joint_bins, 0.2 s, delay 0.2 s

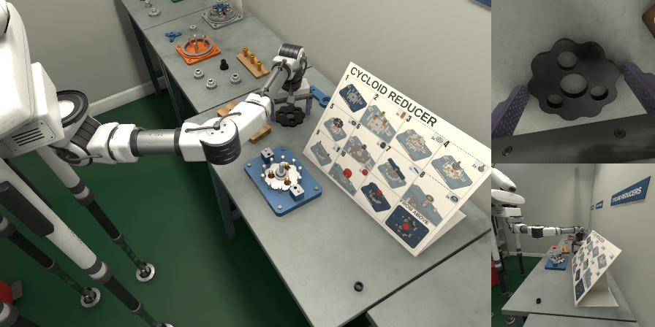R joints 37 91 -89 76 91 -91 -36, 852 12 16, 0 0 -100, -96 27 0, 110. Torso joints 596. Base. Camera 411 -754 846, 21 60 -77, 90 -42 -9

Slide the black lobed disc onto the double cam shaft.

128 128 128 127 128 128 128 208 128 128 128 128
